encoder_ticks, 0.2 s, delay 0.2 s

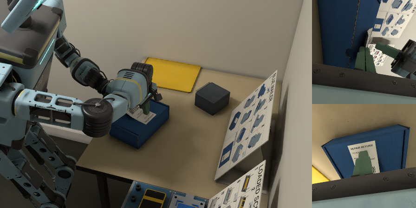R joints 99 8 -90 82 -101 81 -75, 493 36 117, 5 9 -99, -50 -86 -10, 0. L joints 18 36 -43 131 -12 -42 129, 415 89 92, 82 -46 -34, 30 -17 94, 0. Torso joints 464. Base. Camera 628 -1142 1131, -6 77 -64, 100 8 0
3176,2143,1022,2986,898,2972,1191,0,2257,2453,1559,3541,1908,1571,3520,0,464,0,0,2048

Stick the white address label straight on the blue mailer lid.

3145,2101,1003,2905,876,2937,1158,0,2257,2454,1559,3542,1910,1570,3520,0,464,0,0,2048
